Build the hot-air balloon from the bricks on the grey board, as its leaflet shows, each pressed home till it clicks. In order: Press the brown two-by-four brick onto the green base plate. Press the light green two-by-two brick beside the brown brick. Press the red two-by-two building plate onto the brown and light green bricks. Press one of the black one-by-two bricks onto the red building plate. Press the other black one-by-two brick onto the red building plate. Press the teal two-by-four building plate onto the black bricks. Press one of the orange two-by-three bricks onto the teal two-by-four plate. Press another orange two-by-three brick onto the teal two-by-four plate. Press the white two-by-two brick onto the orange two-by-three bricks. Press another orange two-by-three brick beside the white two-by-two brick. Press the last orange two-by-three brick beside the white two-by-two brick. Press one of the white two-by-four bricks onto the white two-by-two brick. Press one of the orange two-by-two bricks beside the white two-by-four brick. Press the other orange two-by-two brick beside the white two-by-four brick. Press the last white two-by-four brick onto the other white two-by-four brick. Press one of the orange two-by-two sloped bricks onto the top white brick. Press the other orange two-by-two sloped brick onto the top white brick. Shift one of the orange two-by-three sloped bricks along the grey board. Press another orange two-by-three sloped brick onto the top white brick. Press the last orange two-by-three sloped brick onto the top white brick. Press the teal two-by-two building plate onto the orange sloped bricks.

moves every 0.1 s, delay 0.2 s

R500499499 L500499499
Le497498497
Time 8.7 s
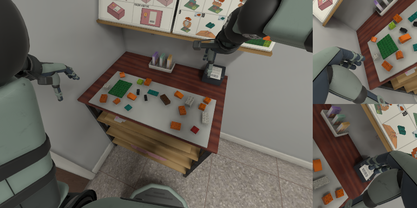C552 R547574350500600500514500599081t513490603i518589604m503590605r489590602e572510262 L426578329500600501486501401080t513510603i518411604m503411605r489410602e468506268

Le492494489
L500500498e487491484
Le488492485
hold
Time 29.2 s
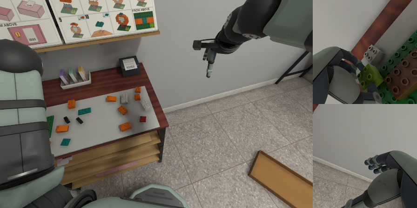C552 R547574350500600500514500599081t513490603i518589604m503590605r489590602e573510262 L356639310500600500595500531016t514481591i514442592m505462552r492464547e429540305

hold
hold
L500501499501500500500
L500503499502500500500
L501503498502500500500
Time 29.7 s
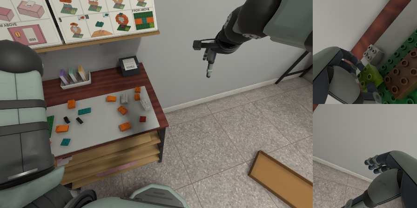C552 R547573350500600500514500599081t513490603i518589604m503590605r489590602e572510262 L356639310500600500595500531016t514481591i514442592m505462552r492464547e429540305

L501503498502500499500
L501502499
L500502499
L501502499
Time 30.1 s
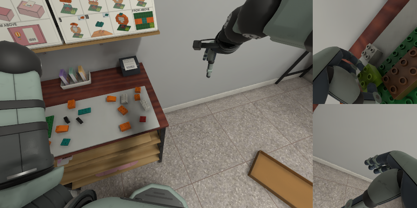C552 R547574350500600500514500599081t513490603i518589604m503590605r489590602e572510262 L356641310501600503595499531016t514481591i514442592m505462552r492464547e427540305

L501503499
L501504499
L501506499
L502507500
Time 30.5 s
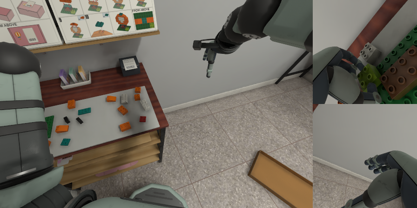C552 R547574350500600500514500599081t513490603i518589604m503590605r489590602e572510262 L356641310500600503595499531016t514481591i514442592m505462552r492464547e427541306

L501507500
L502508499
L502509499e502509505
Le502510505
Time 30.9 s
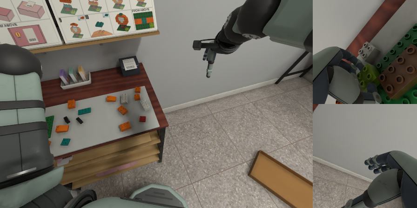C552 R547574350500600500514500599081t513490603i518589604m503590605r489590602e572510263 L355642311500600503595499531016t514481590i514441591m505462552r492464547e426542306

hold
hold
hold
L501503499t500493499i501508498
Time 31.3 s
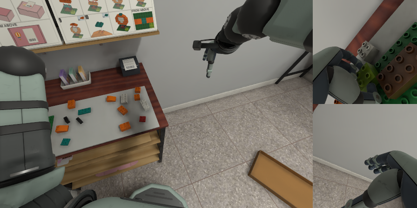C552 R547574350500600500514500599081t513490603i518589604m503590605r489590602e572510263 L355643311500600503595499531016t514481590i514441591m505462552r492464547e427543307

L500500499t500499500i500501500
L500499499t500501500i500499500
hold
L500497499t500502500i500499500
L501494499t500502500i500499500
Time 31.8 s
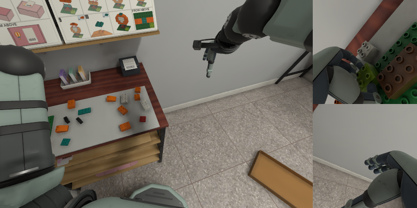C552 R547573350500600500514500599081t513490603i518589604m503590605r489590602e572510262 L356643310501600503595498531018t514482590i514440591m505462552r492464547e427543306

L502483500t499506500i499495500
L506473501500502501500t499507500i499492500m500501504r500501504
L520468503500508500500t499505500i499494500m500500505
L534470506500515500500t500502500m500500505r500501505
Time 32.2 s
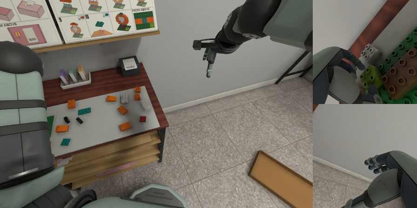C552 R547573350501600500514500599081t513490603i518589604m503590605r489590602e573510262 L357637311500600503595499530025t513487591i513435591m505462553r492465548e430538305

L545481508500519500500m500500505r500501505
L551494510499522500500m500500504
L553501511499523500500m500501504
L552503511500523500500r500500501
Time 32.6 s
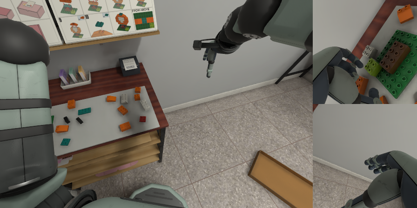C552 R547573350500600500514500599081t513490603i518589604m503590605r489590602e572510262 L374629315501600502600499504029t513489591i513432591m505463560r492466554e444528302

L552503510500523499500r500500501
L553502510500523499500
L553501510500523500500
L553502510500523500500e529496489
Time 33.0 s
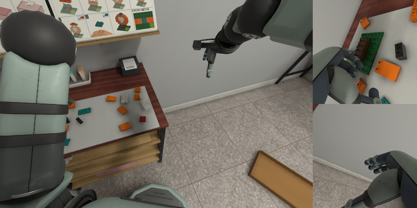C552 R547574350500600500514500599081t513490603i518589604m503590605r489590602e572510262 L396630319502600501596499471028t513489591i513432591m505464562r492466555e459526298

L552503510500523500500e515491487
L551502511500523500500e502486486
L551502511500523499500e495486488
L552502511500523499500e497490491
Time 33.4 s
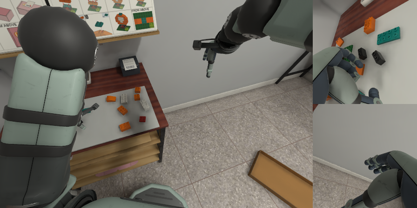C552 R547573350500600500514500599081t513490603i518589604m503590605r489590602e572510262 L418631324501600501580500440028t513489591i513432591m505464562r492466555e467522293

L553502511500523500500e499494494
L553502511500523500500e503497496
L552502511500523500500e501499498
L552502511500523500500e504501499
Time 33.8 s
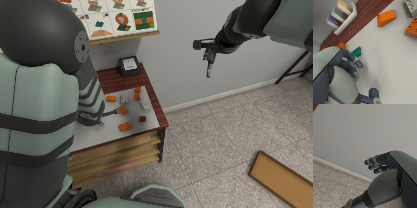C552 R547573350500600500514500599081t513490603i518589604m503590605r489590602e572510262 L441632329501600500556500417028t513489591i513432591m505464562r492466555e467519289

L552502511500523499500e501502502
L552502511500523499500e499503504
L552503510500523500500e502505504
L551502510500522500500
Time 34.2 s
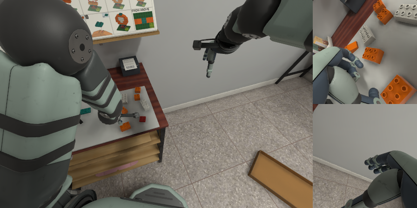C552 R547574350500600500514500599081t513490603i518589604m503590605r489590602e572510262 L463633334501600500525500403028t513489591i513432591m505464562r492466555e468519289

L542501508500518500500
L530501505500513499500
L515501502500507499500
L504500501
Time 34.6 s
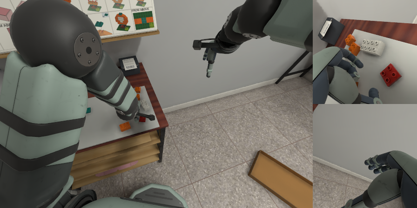C552 R547573350500600500514500599081t513490603i518589604m503590605r489590602e572510262 L481634338500600500498500400028t513489591i513432591m505464562r492466555e471521290

hold
hold
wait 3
L498500499
hold
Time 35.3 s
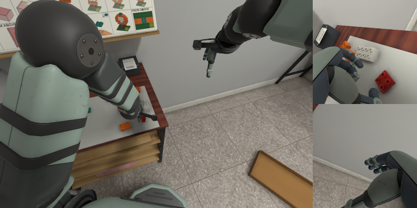C552 R547573350500600500514500599081t513490603i518589604m503590605r489590602e572510262 L482634338501600500496500400028t513489591i513432591m505464562r492466555e471521290

hold
hold
L501505498
L502511498e500510511
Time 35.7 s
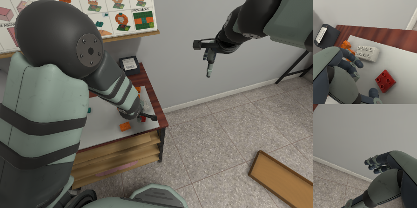C552 R547573350500600500514500599081t513490603i518589604m503590605r489590602e572510262 L482634338501600500496500400028t513489591i513432591m505464562r492466555e471521290

L503514499501499501500e497514515
L502516500
L500517499500500500500
L500516498
